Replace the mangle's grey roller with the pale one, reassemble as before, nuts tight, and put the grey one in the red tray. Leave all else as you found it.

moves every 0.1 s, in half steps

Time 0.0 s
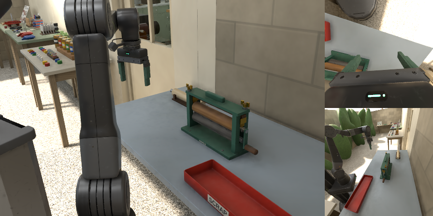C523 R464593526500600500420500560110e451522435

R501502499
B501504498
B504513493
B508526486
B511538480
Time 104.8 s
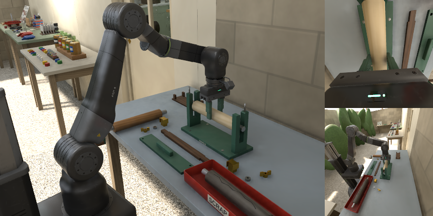C523 R539633520500600500415500448043e466531483

R499556499
R499540499
R497524500
hold
R499500499
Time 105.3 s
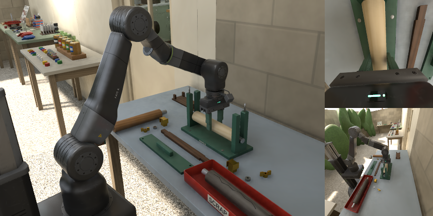C523 R538642520500600500415500448043e469533486

hold
hold
R500500500
hold
hold
R500502503
hold
hold
hold
R500498500
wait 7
R499502499500500500517
hold
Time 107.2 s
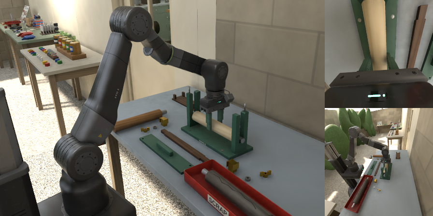C523 R539642520500600500415500448043e469533486

hold
hold
R499496499
R500472500
R499446501
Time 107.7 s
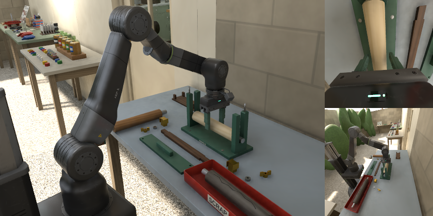C523 R539640520500600500415500448060e468533485

R493426501500504500500
R484416507500510500500
R463418519500524500500
R440430533500538500500
R423446541500548500500
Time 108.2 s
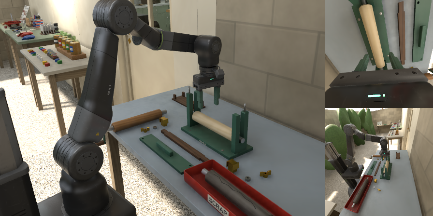C523 R531619525500600500407500463060e457526480

R413462545499552501500
R409476549500552500500
R407486551500552500500
R406492552501552501500
R404498551501552501500
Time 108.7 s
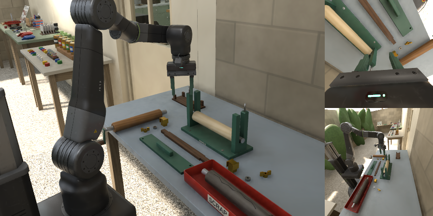C523 R506612538501600500401501512060e443522478

R406504552501552501500
R407508551501552501500
R407512551501554501500
R406516549500554500500
R407522551499552501500
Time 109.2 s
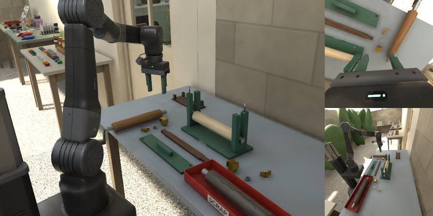C523 R481614553501600500419501558060e435521480

R410526551501550501500
R414532547501546501500
R424536540501538501500
R449536527501522501500
R471532516501508501500
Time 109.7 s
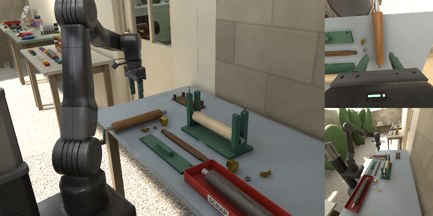C523 R460622564500600500445501584060e430523487

R489518505
hold
hold
R501502499
hold
hold
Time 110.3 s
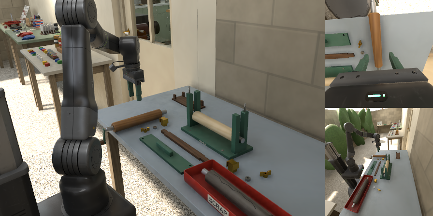C523 R458624565500600500446500584060e430524488

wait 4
R499500499500502500500
hold
hold
R500506497
R497528494
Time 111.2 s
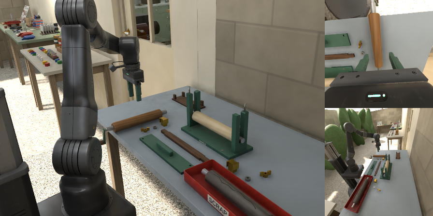C523 R458625565500600500447500585060e429523488

R494556491
R493580487
R492592486500502500500
R492588486
R492574489
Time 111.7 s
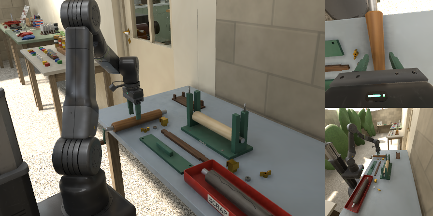C523 R456647562500600500447500585060e430527496

R494552491
R497534494500502500500
R499518496
hold
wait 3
R500500500500500500460
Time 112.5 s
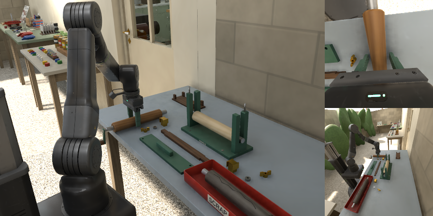C523 R455653561500600500448500585060e431529501

R500502500500500500460
R500502500500500500460
R500502497500500500460
R499502499500500500490
R500502497500500500490
R501486499500500500490
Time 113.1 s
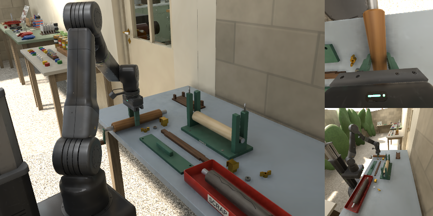C523 R455653561500600500448500585043e431529501

R503456497
R513426493
R529406484
R544402477
R554408473
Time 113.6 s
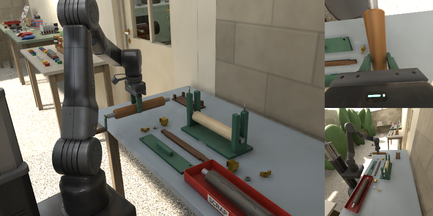C523 R461634558500600500448500585043e431523488

R561416469
R567420466
R571424464501490499500
R576428463501472499500
R577432459500456500500
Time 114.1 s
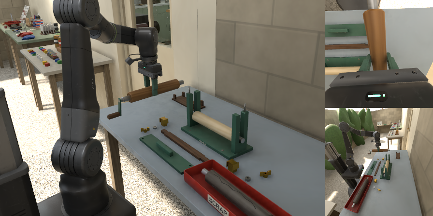C523 R480612548500600500440500580043e434520476

R580434459499446499500
R581438460500440497500
R583442459501438499500
R584446455500438500500
R587450455499440499500
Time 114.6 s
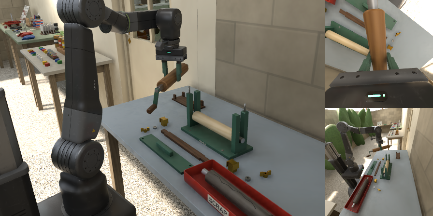C523 R502595537499600500406499535043e438520472

R588454456499440499500
R590458455500438500500
R591466454501438499500
R593478452501440499500
R589494453499442499500
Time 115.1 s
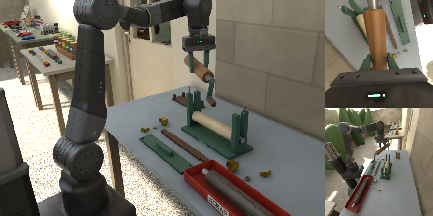C523 R527585524500600501403500476043e449522474

R580514459499448499500
R560536470500462500500
R534556481500478500500
R513564493499488499500
R501562499
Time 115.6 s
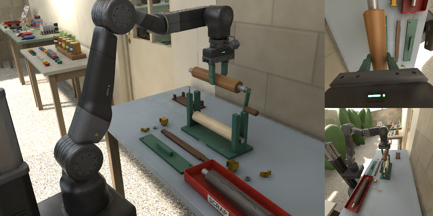C523 R541596517500600500415499447043e459526476

R497556500
R497554500
R497552500
R499544499
R499528499
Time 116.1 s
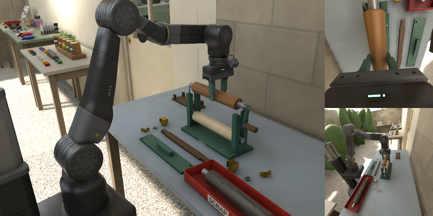C523 R541611517500600499415500447043e461527478

hold
R497500500
hold
hold
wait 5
R497508497
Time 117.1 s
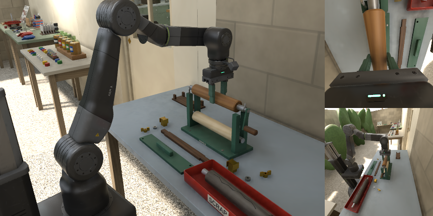C523 R541613517500600500415500447043e461527478

R497518497
R499522499
R499522499
R497536500
R499552499500500500500
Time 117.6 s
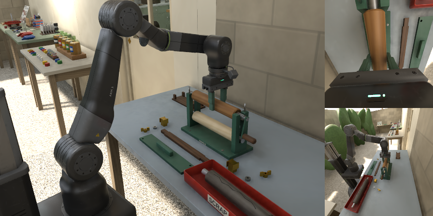C523 R541622517500600500415500448043e463528479

R499556499
R499548499
R497536500
R499522501
R500508500
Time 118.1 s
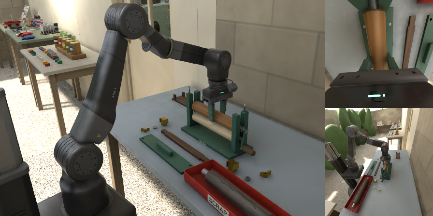C523 R541632517500600499415500447043e466531482

hold
R499500499503500500500
hold
hold
R497502500501500501514
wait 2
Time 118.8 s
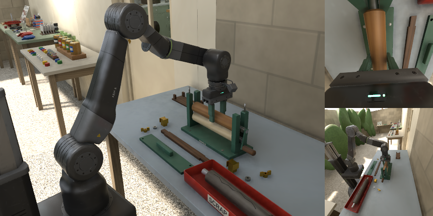C523 R541632517501600500415500447043e466530482

R499502499
hold
hold
R497496500
R499474499
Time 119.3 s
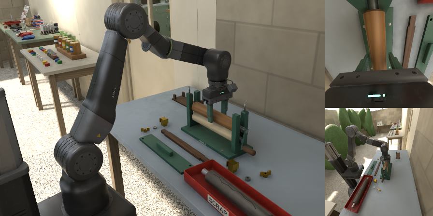C523 R540631517500600500415500447057e466530482

R500448500500502500500
R500428497500506500500
R500418492500512500500
R502416473500528500500
R502426453500546500500
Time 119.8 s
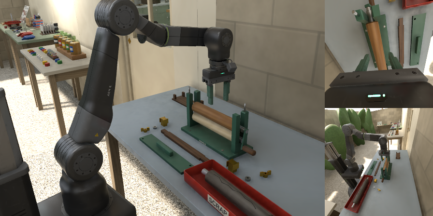C523 R541610513500600500408500462057e461526477

R505446434500556500500
R507470421500558500500
R507494412499558501500
R507512410499558501500
R507530412500558500500
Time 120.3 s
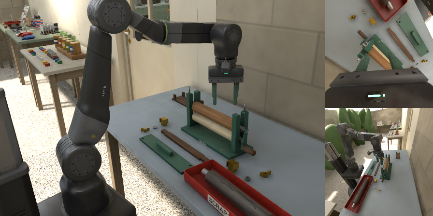C523 R543606490500600500401500517057e457523467

R507540418500558500500
R507550424500558500500
R507560429500558500500
R505568436500558500500
R505576448499556501500
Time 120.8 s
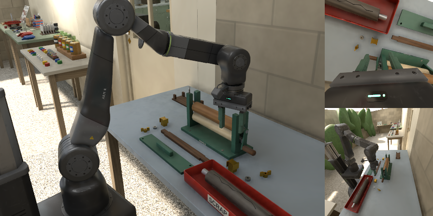C523 R545622471500600501425499566057e461524462

R504580460497552500500
R500580472499546499500
R499566484500530500500
R500546494500512500500
R499524499
